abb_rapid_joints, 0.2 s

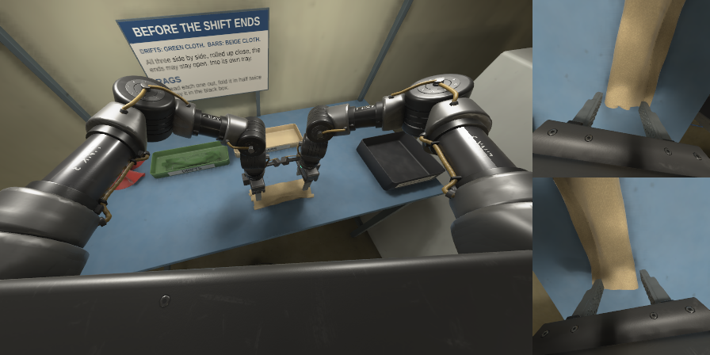R joints 86 22 -114 97 -65 -7 64, 496 -171 48, 1 0 -100, 98 19 1, 64. L joints 86 -1 -116 91 -64 -4 102, 460 18 47, 0 0 -100, -98 -19 0, 64. Torso joints 838. Base. Head -3 57. Camera 119 -4 670, 54 -3 -84, -5 -100 0
T_ROB_R: MoveAbsJ [85.7,21.5,-113.9,97.0,-64.9,-7.3,63.8], vmax, fine, tool0;
T_ROB_R: g_MoveTo 64.2;
T_ROB_L: MoveAbsJ [86.3,-0.9,-116.0,90.5,-64.2,-4.0,102.2], vmax, fine, tool0;
T_ROB_L: g_MoveTo 64.4;
Set_torso [837.6];
Set_base [0.0,0.0,0.0];
Set_head [-2.9,57.4];

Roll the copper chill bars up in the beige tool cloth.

T_ROB_R: MoveAbsJ [84.8,21.1,-114.2,95.9,-64.5,-7.5,63.2], vmax, fine, tool0;
T_ROB_L: MoveAbsJ [85.4,-1.1,-116.4,89.4,-63.8,-4.2,101.4], vmax, fine, tool0;
